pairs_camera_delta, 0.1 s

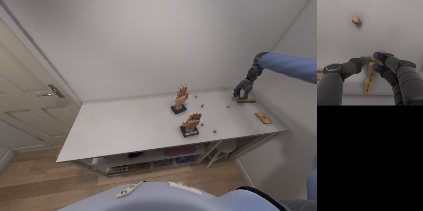R 731 -78 966, 13 63 76, -12 -76 64, 11, tips 0 -18 176, 15 16 178, -15 16 178. Base. Camera 1607, -1 -67 -75

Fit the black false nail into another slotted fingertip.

position x=+44 y=-5 z=+5 rotation rx=+4.3 ry=+14.0 rz=+10.8 thumb thumb_x=+0 thumb_y=+0 thumb_z=+0 middle middle_x=+0 middle_y=+0 middle_z=+0 | base forward=+0 left=+0 turn_left=+0.0
